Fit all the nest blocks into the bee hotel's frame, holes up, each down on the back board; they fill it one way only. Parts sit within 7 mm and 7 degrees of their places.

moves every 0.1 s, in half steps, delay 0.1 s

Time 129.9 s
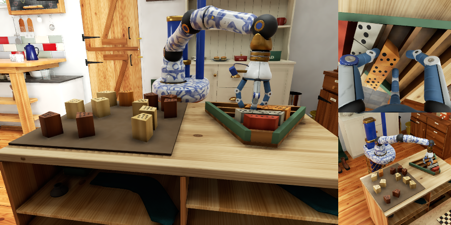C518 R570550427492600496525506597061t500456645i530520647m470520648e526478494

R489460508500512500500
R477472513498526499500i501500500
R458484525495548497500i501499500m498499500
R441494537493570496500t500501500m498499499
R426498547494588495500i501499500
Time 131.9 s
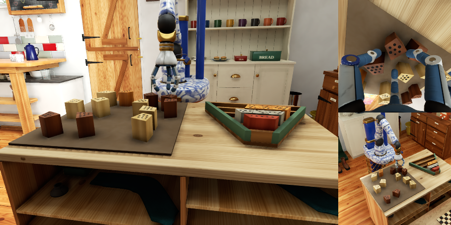C518 R492544476497599490463489408061t500458645i532519646m468519646e501430545

R414500553497600489500
R414500554497602489500
R414500554497602487500
R414498553497600487500
R414500553497600487500
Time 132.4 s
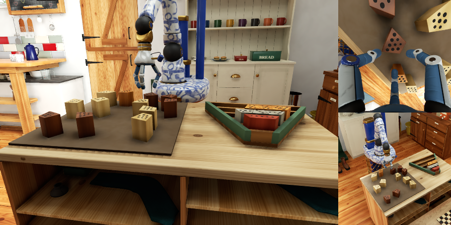C518 R468543490499599488402496479061t500458645i532519646m468519646e498428553

R417500552497600487500
R421500549497596487500
R427500546499586488500
R444504534500564491500
R464506522500542496500
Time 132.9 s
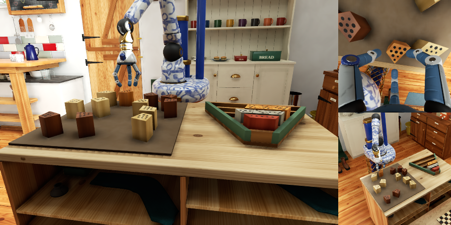C518 R448544503500599486418508557061t500458645i532519646m468519646e494429554

R484508510501520498500
R495506504500506500500
R500504500
R500502500
hold
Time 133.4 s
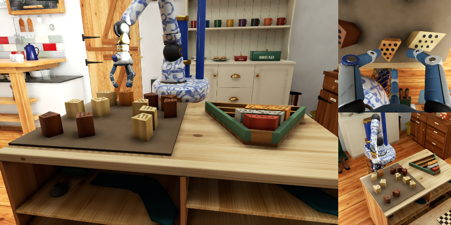C518 R446545504500599486424509565061t500458645i532519646m468519646e493429553

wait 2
Rt500485501i493495502m507496502
Rt500484501
Rt500486501i493496502m507496502
Ri490495500m509495500
Ri489494499m510494499
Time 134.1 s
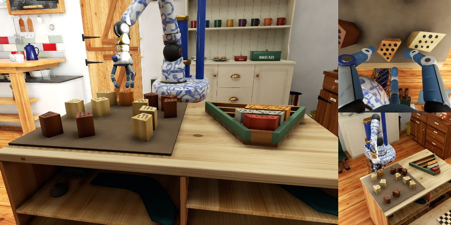C518 R446545504500599486424509565061t500443646i526515649m474515649e493429553

Ri489494498m511494498
Ri491494498m510494498
hold
hold
hold
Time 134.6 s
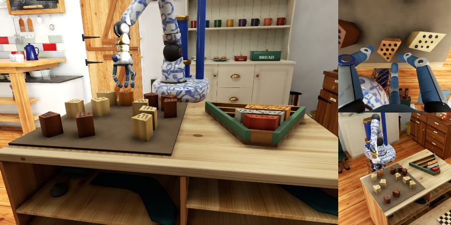C518 R446545504500599486424509565041t500442647i512507646m488507646e493429553

hold
R499510497
R498520495502498501500
R498526495
R499526497
